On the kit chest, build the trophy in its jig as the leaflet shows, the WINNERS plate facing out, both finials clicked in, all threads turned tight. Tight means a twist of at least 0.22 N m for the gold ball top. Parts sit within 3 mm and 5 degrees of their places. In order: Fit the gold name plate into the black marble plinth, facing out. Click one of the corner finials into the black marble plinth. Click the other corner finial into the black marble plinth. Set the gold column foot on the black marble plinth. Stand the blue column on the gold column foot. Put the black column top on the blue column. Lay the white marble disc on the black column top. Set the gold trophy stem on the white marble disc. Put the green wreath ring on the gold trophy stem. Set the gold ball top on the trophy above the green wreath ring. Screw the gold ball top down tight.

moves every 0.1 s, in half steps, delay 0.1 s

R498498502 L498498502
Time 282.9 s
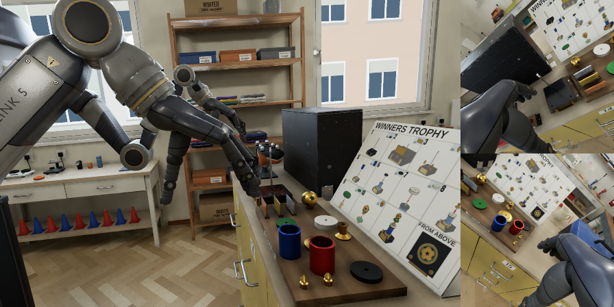C511 R492528340500600500598500520096t515488623i521606624m504606625r487607622l472604602e418530306 L496528465500600500402500480096t515512623i521394624m504394625r487393622l472396602e422536463

hold
Ri501500500r500489501l500498501
Ri502500500m501500500r500458494l502476507
Rm502500500r502436467l506446496
Rm502500500r503447447l507438468
Ri501500500r502475452l504460454
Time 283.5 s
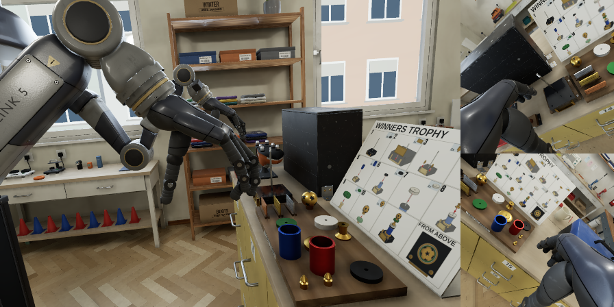C511 R492528340500600500598500520096t515488623i523605624m505606625r488552605l476565606e418530306 L496528465500600500402500480096t515512623i521394624m504394625r487393622l472396602e422536463

hold
Rl501500485
Rt500501500i500499500m500499500r500500498l501500494
R498494512t500509501i500488501m500491500l501500496 L492498511500498500500
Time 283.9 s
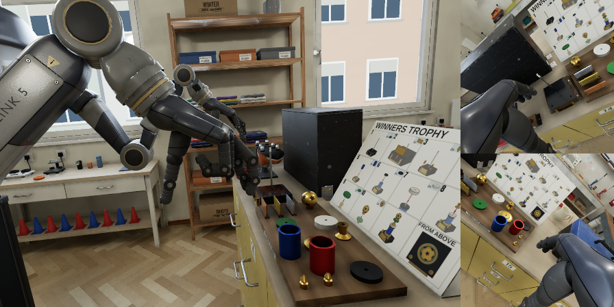C511 R492528340500600500598500520096t515488623i524605624m506606625r490540567l478539563e418530306 L496528465500600500402500480096t515512623i521394624m504394625r487393622l472396602e422536463

R498488528t500511501i500485501m500488500 L486496526500494500500
R500478549t500515501i500486500m500488500 L474494550500488500500
R503468569t500512500i500489500m500488500 L461490577500480500500
R503462582t500513500i500488500m500488500 L449488591500476500500
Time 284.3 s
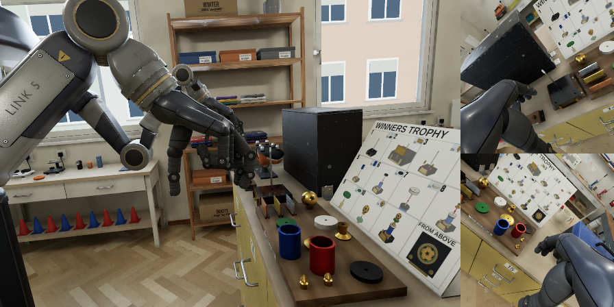C511 R492525348500600500598500520076t515501624i523589625m506594625r490540567l479539560e426527307 L493527473500600500404500473096t515512623i521394624m504394625r487393622l472396602e420537466

R503462585t500514500i500487500m500488500 L442488596500476500500
R502468573t500513500i500488500m500488500e566464517 L436486593500474500500
R502476553t500511500i500495500m500488500 L431486588500472500500
R498486528t500503500i500495500m500495500 L426488583500472500500
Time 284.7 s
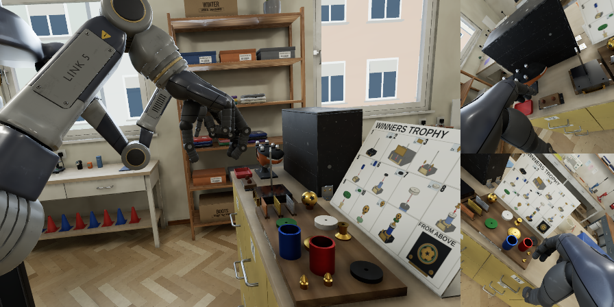C511 R494518364500600500598500520045t515517624i524575625m506579625r490540567l479539560e440519310 L480524494500600500411500455096t515512623i521394624m504394625r487393622l472396602e417538471

R496494510t500502500m500495500 L421490578500472500500
Rt500499500i501500500m500499500 L420492572500474500500
Rt501510498i500495499m500494498r500501498l500500499 L421496564500474502500
Rt500503500i500499500m500498500r500500499l501500500 L436500548500478502500e493504503
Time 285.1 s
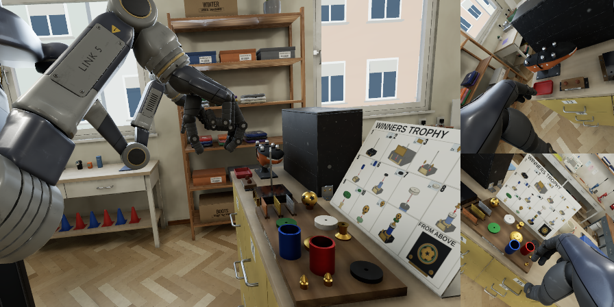C511 R494517367500600500598500520038t515520624i524572625m506573625r490540567l479539560e442519311 L463522511501600500422500437096t515512623i521394624m504394625r487393622l472396602e413539476

Rt500510498i499494499m500495499r500500499l500500499 L456500532502486502500e506500487
Rt501518495i499491498m500491497r500500497l501500498 L468498521502490500500e514498478
Rt500497501i500502501m500501501r500500501l500500501 L467498519500490500500e514496478
Rr500500501l500500501 L449498526500486500500e516494478
